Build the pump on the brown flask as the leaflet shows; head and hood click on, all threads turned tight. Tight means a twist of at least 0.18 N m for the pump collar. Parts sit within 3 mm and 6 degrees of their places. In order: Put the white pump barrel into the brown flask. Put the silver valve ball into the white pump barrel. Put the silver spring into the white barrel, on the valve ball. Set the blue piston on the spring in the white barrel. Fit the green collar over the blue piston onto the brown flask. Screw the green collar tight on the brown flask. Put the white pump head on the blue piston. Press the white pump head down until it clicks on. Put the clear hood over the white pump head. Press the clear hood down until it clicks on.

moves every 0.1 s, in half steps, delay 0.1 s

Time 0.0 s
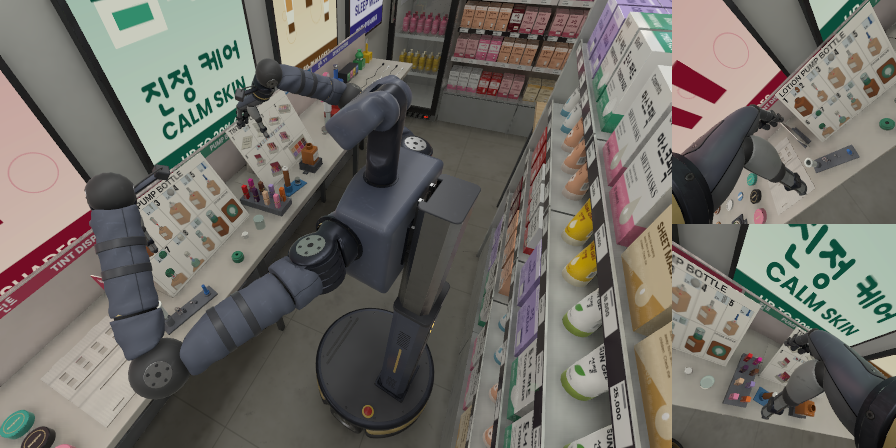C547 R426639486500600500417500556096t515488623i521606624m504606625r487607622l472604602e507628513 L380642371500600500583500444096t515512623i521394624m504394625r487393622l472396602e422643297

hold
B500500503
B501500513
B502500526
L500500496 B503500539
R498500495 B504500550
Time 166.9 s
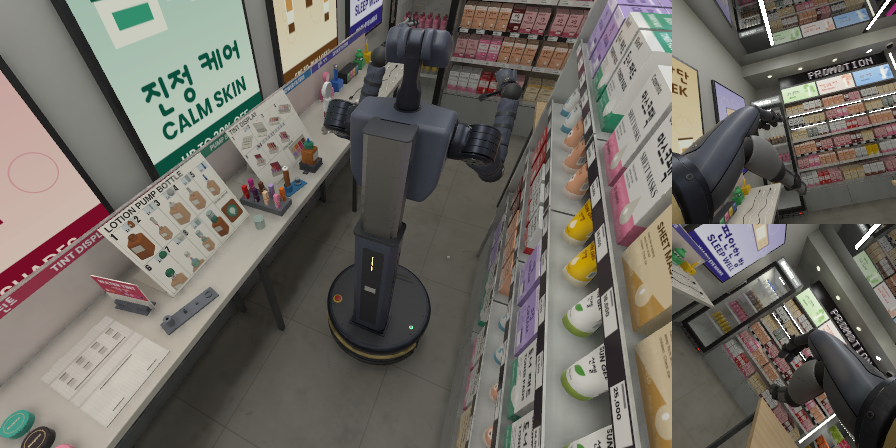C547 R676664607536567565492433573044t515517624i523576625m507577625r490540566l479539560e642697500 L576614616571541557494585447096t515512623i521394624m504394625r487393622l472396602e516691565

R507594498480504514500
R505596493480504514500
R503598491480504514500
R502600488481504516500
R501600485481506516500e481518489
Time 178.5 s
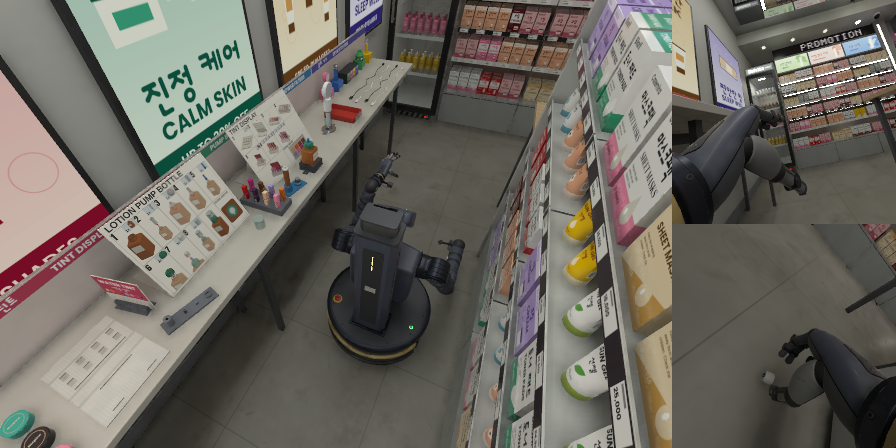C547 R672920578500600500529500596047t514514625i523581626m506570622r490540566l479539560e633872482 L576774616571541557494585447096t515512623i521394624m504394625r487393622l472396602e516851565

Rt501477498i494520497m501478460
Ri495511497m501490470
Rm501498486
Rm500500495
Rm500500498
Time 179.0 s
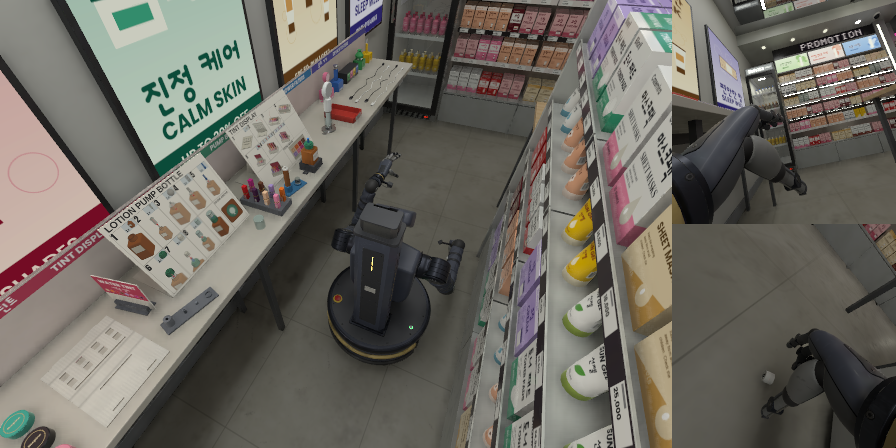C547 R672920578500600500529500596071t515488623i515605624m506543575r490540566l479539560e633872482 L576774616571541557494585447096t515512623i521394624m504394625r487393622l472396602e516851565

hold
Rt500501500i500497501
R500502500501500503500t500509501i500484502
R501504498504500508500t499514501i500482501
R505510498507500515500t499515501
R505518498511498523500t500513500i500488500
R507520498513498528500t500513500i500487500
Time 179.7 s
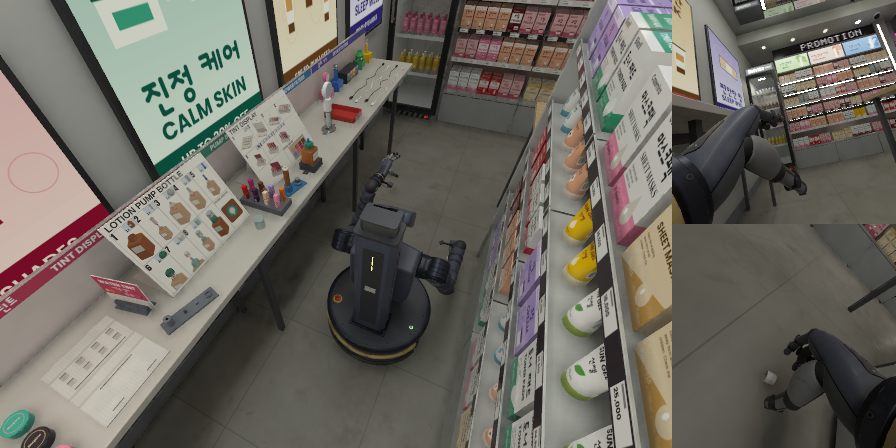C547 R672921578494600503529499596049t515501624i515587625m506543574r490540566l479539560e634871482 L576774616571541557494585447096t515512623i521394624m504394625r487393622l472396602e516851565

R508520496513498528500t500513500i500494500
R507516498512498526500t500510500i500495500
R504514500511498523500t500502500i500495500
R504512500508500518500t500498500i500500501
R503508499506500513500t500501500i500497500
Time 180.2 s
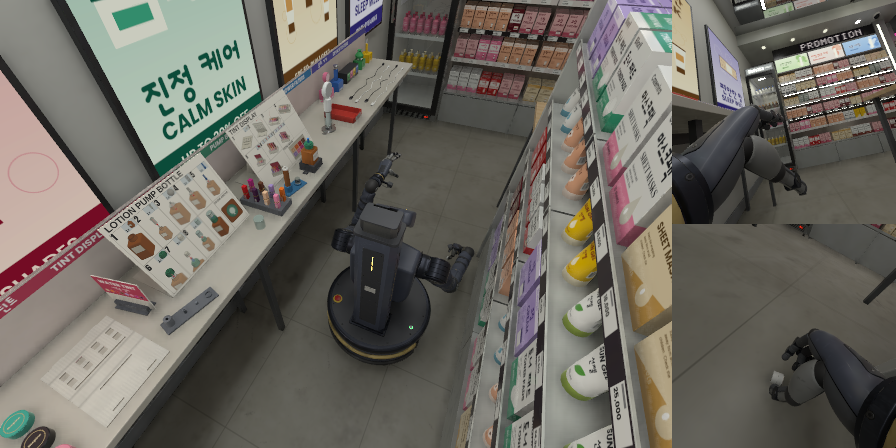C547 R673926578471595513528495596027t515517624i515575625m506543574r490540566l479539560e638869484 L576774616571541557494585447096t515512623i521394624m504394625r487393622l472396602e516851565

Rt501514498i501487498m500500498r500500498l500501498
Rt500504500i500499500m500501500r500500501l500501500
R500500500r500500501
Rm500500501l501500501
hold
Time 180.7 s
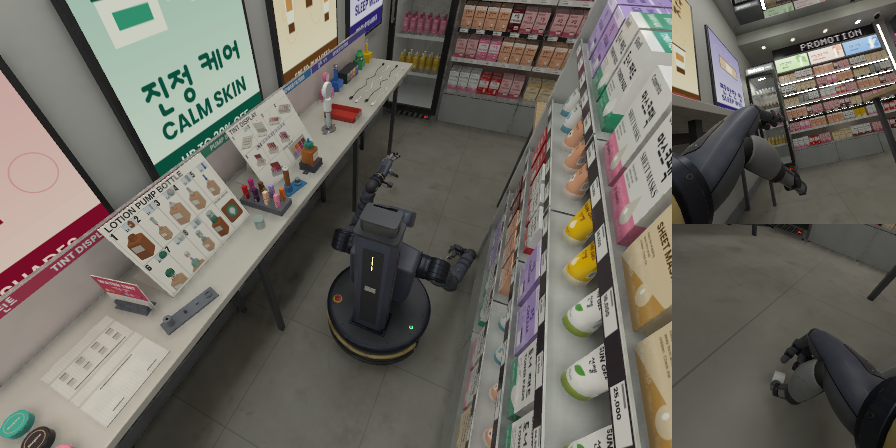C547 R673927578465592516528494596021t515522624i515572626m506544574r490540566l478540559e638868485 L576774616571541557494585447096t515512623i521394624m504394625r487393622l472396602e516851565

Rt500499500
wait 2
R502510501498496499500t500502500i500497500
R504518500497492501500t500504499i500495499r500500499
R504520500497494501500t501509499i501491499m500500497r500500497l500500498
R503520499497496501500t500501500i500499500m500500501r499500500l500499500
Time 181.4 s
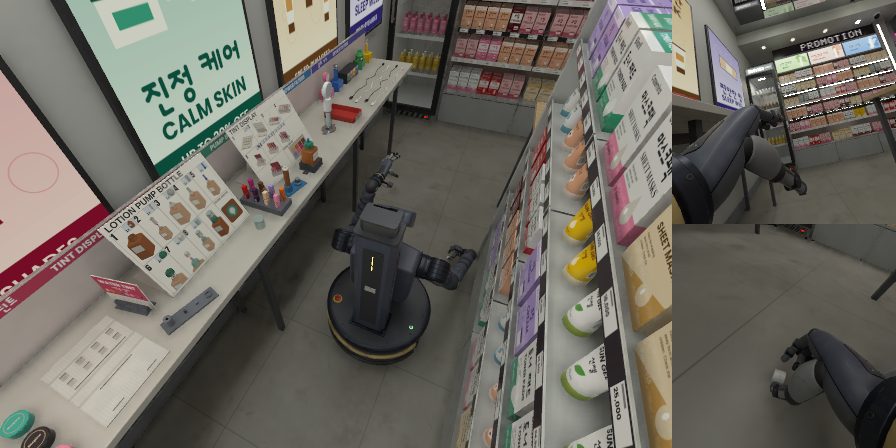C547 R673929578465593514525496597021t515521624i515572626m506543574r490540566l479539560e640866487 L576774616571541557494585447096t515512623i521394624m504394625r487393622l472396602e516851565

R500518500m500500501r500500501
R500516500t499501500i499498500l500500501
Rt500504500i500495500
Ri500495500
R500500500500502500500t500504500i500495500
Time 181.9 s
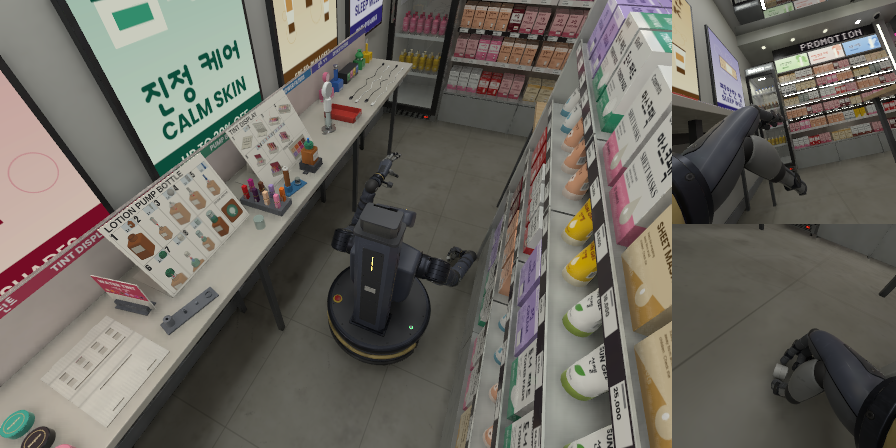C547 R673933578464592512524497597015t515526624i515567625m506543574r490540566l479539560e641864490 L576774616571541557494585447096t515512623i521394624m504394625r487393622l472396602e516851565

Rt500503500i500495500
R500500500498502499500t500503500i500495500
Rt500499500i500498499
R498500499500502500500t501504499i501495498m500500499r500500499l500500499
Rt501509498i501491497m500500497r500500497l500500497
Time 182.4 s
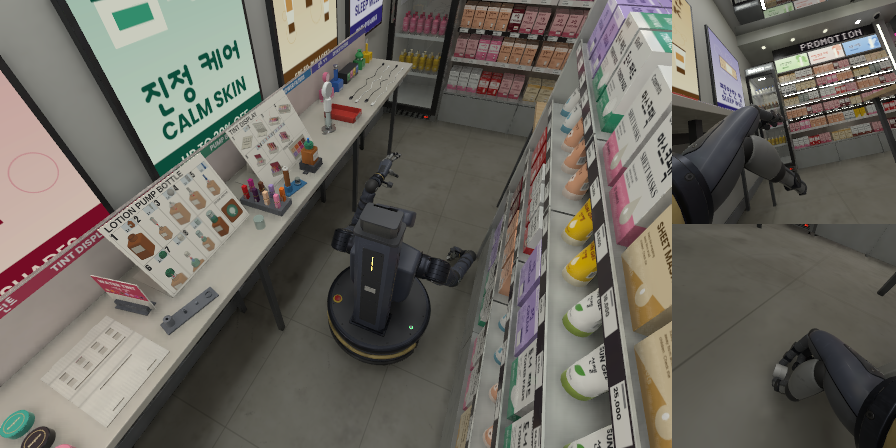C547 R673933578464593512525497597010t515528624i515563626m506543574r490540566l479539560e640865490 L576774616571541557494585447096t515512623i521394624m504394625r487393622l472396602e516851565

R500500500t501511498l501500497
Ri501492498m500500497r500500497
Ri501491498m500500497r500500497l501501498
Rt500509497m500500497l500500498
R500498500m500500497r500500497l500500498
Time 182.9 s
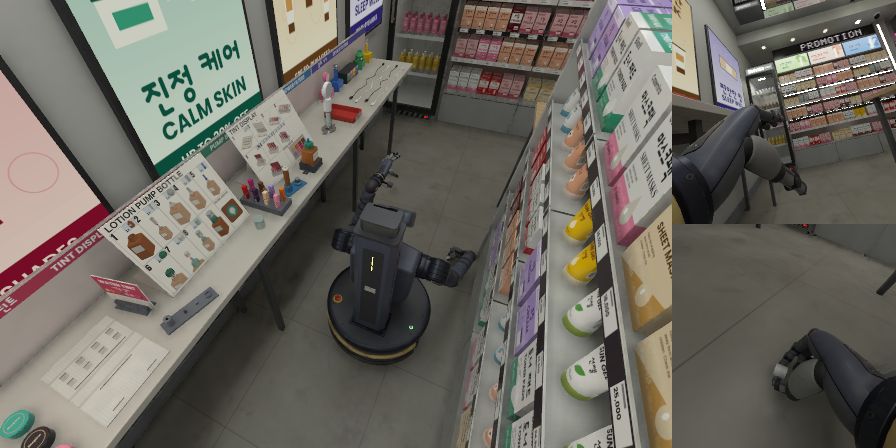C547 R673933578464593512526497597008t515530624i515562625m506543570r490540562l479540556e640865489 L576774616571541557494585447096t515512623i521394624m504394625r487393622l472396602e516851565

R500492500m500500497r500500497l500500498
R500486500497502497500
R497484501494502487500t501509498m500500497r500501497l500501498
R495488502491504479500
R492490504489506472500
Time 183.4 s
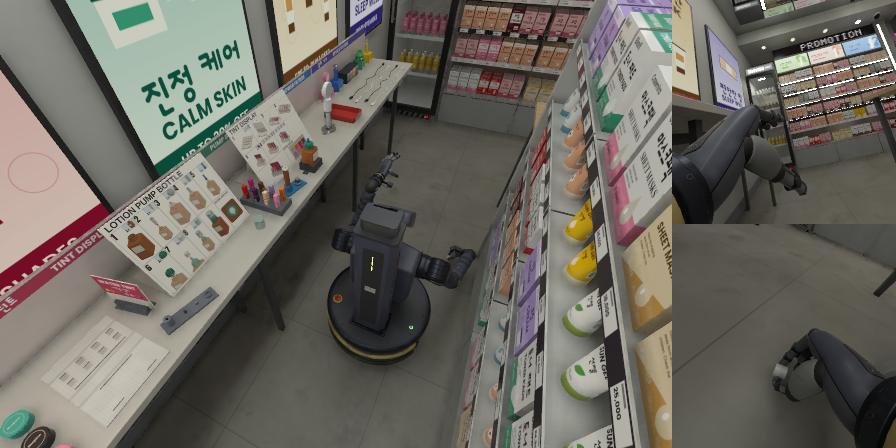C547 R673931578468594510526498596008t515530624i515562626m506544566r491540558l479540553e639866487 L576774616571541557494585447096t515512623i521394624m504394625r487393622l472396602e516851565

R490488503488506468500m500501498r499501499l500501499
R488486504487506465500
R490488505487506465500
R490492503487506467500r500502499e484510496
R491494501487506467500e491506497
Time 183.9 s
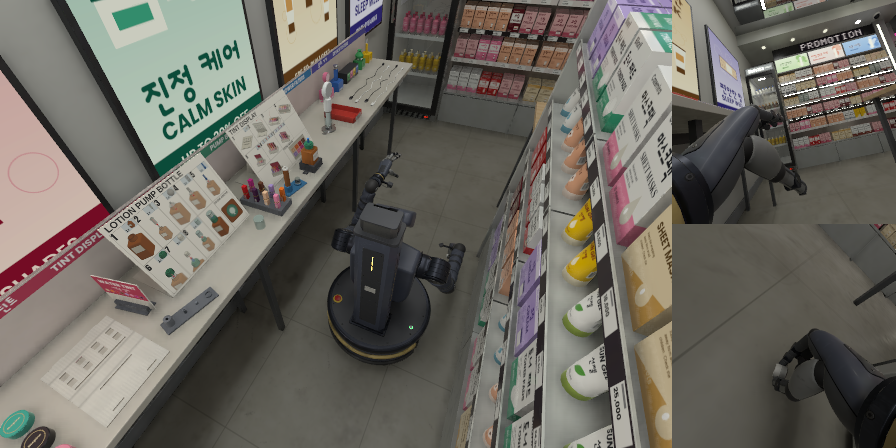C547 R672928578497600501532501595009t515530624i515562626m507545563r490542556l478541552e633871483 L576774616571541557494585447096t515512623i521394624m504394625r487393622l472396602e516851565

R489494500487508465500e487504500
R489496500487508465500e489502502
R488500498487506467500e493500506
R491504497485506467500e499498508
R491504497485506465500e498496512
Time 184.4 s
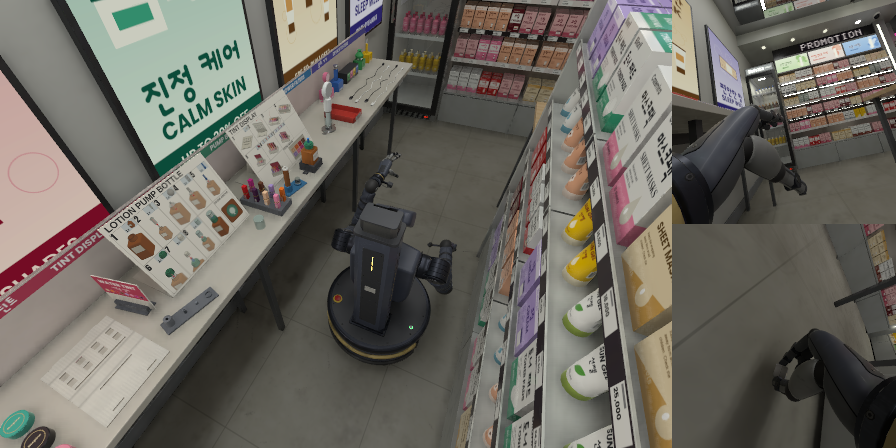C547 R670927578526596488538501592009t515530624i515562626m507545563r490543556l478542551e631872483 L576774616571541557494585447096t515512623i521394624m504394625r487393622l472396602e516851565

R491506497487506465500e487498517
R489506496487506465500e478500519
R489510494487508465500
R489510494487508467500
R489510496487506467500
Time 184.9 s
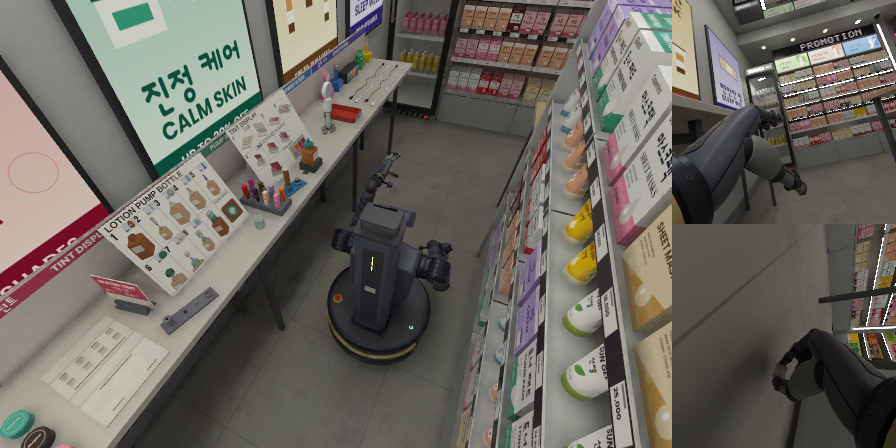C547 R669928576554580474544500590009t515530624i515562626m507545563r490543556l478542551e627872488 L576774616571541557494585447096t515512623i521394624m504394625r487393622l472396602e516851565

R493508497489504472500
R494508498492504480500
R496512499496502488500
R496518499
R499520497
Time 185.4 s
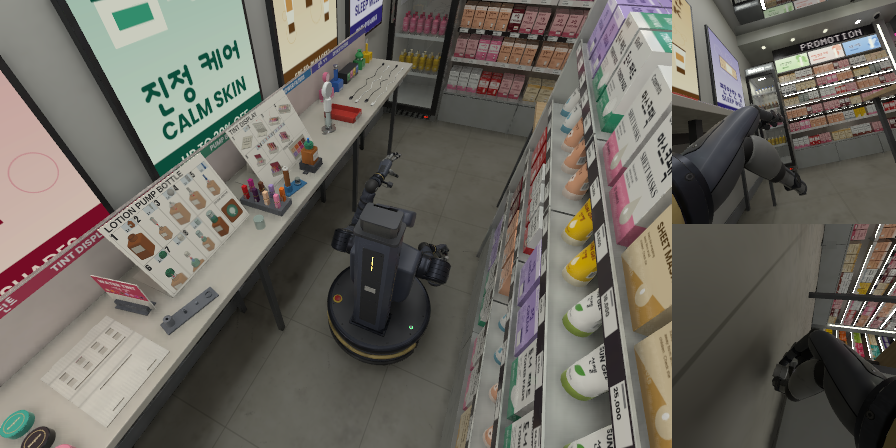C547 R667930575568564465548497588008t515530624i515562626m507545563r490543556l478542551e622870495 L576774616571541557494585447096t515512623i521394624m504394625r487393622l472396602e516851565

R498516499
R497510501
R497506501
R497504501
R497504501
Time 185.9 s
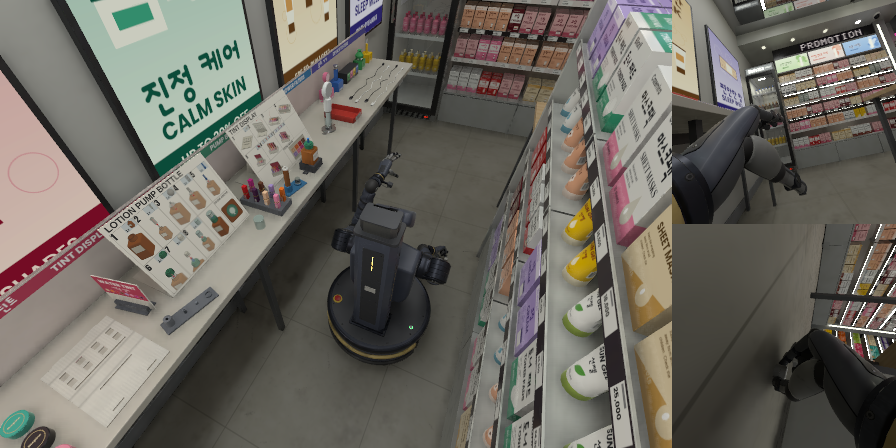C547 R667934575568564465548497588008t515530624i515562626m507545563r490543556l478542551e620870496 L576774616571541557494585447096t515512623i521394624m504394625r487393622l472396602e516851565

hold
R498502499
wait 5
Rt501505499i501495499
Rt501500500i500499500
Rt500498500i500501500
Rt500497500i500503500
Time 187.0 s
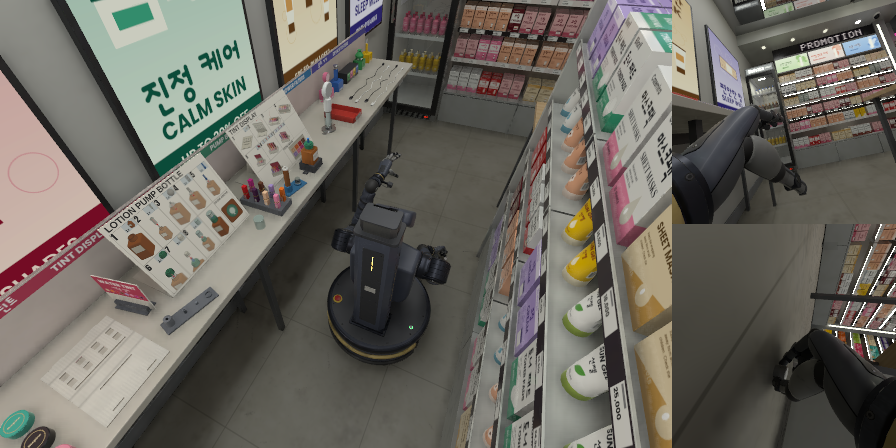C547 R666934575568564465548497588009t515529624i515562626m507545563r490543556l478542551e620869497 L576774616571541557494585447096t515512623i521394624m504394625r487393622l472396602e516851565

Rt500496500i500504500
Rt500492500i499509500m500500502r500499502l500499502
Rt501489500i500510499m500499505r500500504l500499504
Rt501489500m500500506r500499504l500499503
Rt501492500i500503500m500500506r500497504l501498503
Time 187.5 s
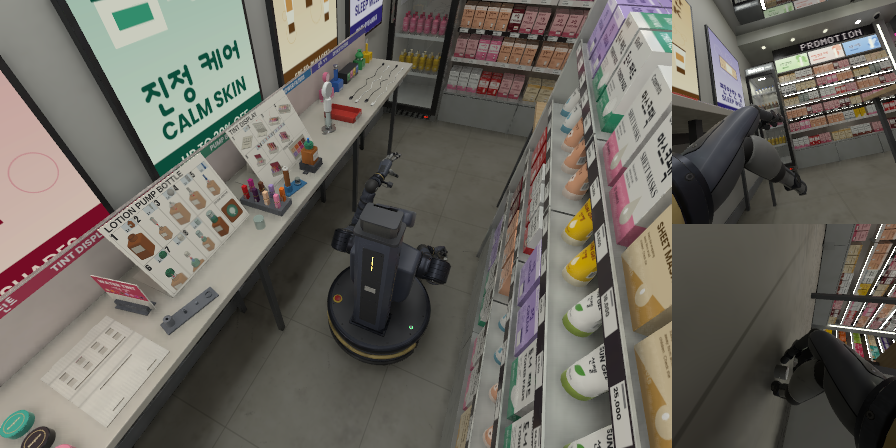C547 R666934575568564465548497588022t514521624i515571626m507544565r490543558l478541553e620869497 L576774616571541557494585447096t515512623i521394624m504394625r487393622l472396602e516851565

Rt501495500m500500506r500497504l501498503
R500494500r500499505l501499503
R500484500
R500480500499498504500t500504501m500500501r500500502l500500502
R501486498498490510500t500506501r500500501
